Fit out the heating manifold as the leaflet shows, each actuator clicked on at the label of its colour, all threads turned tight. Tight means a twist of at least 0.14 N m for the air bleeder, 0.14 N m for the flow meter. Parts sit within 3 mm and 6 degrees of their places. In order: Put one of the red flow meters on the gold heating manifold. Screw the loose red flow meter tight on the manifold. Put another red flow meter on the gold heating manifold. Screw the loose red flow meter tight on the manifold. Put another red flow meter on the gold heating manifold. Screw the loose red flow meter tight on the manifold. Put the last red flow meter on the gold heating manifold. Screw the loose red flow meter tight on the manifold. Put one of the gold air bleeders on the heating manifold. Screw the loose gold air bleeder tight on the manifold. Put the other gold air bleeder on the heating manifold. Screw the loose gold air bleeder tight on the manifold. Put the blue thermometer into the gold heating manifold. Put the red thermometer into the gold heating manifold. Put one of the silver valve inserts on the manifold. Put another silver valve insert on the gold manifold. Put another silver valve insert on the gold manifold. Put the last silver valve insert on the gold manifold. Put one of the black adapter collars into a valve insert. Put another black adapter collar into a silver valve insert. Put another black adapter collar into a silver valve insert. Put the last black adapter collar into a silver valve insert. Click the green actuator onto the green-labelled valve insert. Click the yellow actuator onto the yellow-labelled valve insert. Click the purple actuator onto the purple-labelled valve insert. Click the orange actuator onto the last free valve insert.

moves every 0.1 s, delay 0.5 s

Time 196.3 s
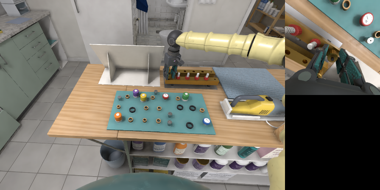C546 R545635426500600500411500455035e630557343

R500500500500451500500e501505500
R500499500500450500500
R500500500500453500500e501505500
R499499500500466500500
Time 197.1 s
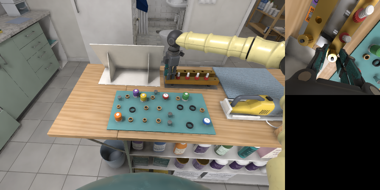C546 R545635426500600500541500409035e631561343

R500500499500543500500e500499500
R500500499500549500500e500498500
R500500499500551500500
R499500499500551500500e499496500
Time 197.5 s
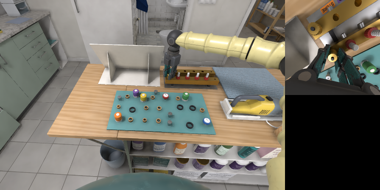C546 R545635426500600500562500422025e631561343

R499500499500550499500e499498500
R499500499500551499500
R499500499500550500500e499495500
R499500499500550500500e500499500
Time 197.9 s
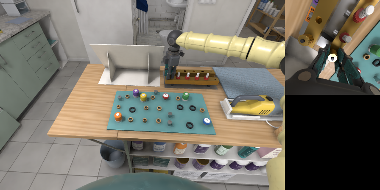C546 R545635426500600500504500400025e631560343

R499500499500550499500
R499500499500550499500e498494500
R499500499500550500500
R499500499500550500500e499496500
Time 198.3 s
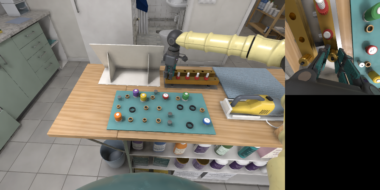C546 R545635426500600500433500425025e630558343

R499500499500550499500
R499500499500550500500e497494501
R499500500500550500500e498497501
R499500500499550500500
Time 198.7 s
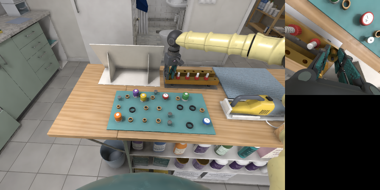C546 R545635426499600500400500493025e630556343

R499500500500550500500e497495501
R499500500500549500500
R499500500500538500500e498495500
R499500500500518500500
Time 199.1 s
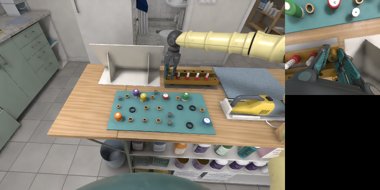C546 R545635426500600500423500564025e629554343

R499500500500505500500
hold
hold
R499500500500497500510
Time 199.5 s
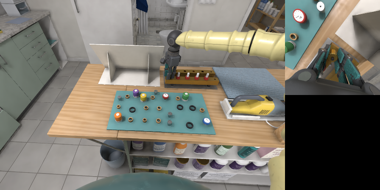C546 R545635426500600500486500599025e628551343

R499500500500492500500
R499500500500476500500e501506501
R500499500500459500500
R501499499500452500500e502505500
